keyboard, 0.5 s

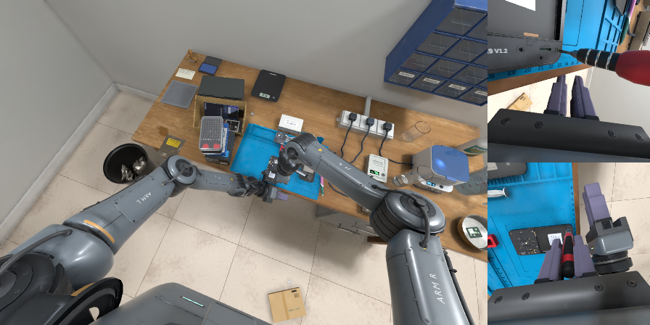R 159 786 234, 0 100 0, -25 0 -97, 19. L 195 899 167, 80 59 -12, 54 -80 -26, 12. Camera 886, 0 93 36, 100 0 0

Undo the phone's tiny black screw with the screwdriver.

R> d1 q21 x19
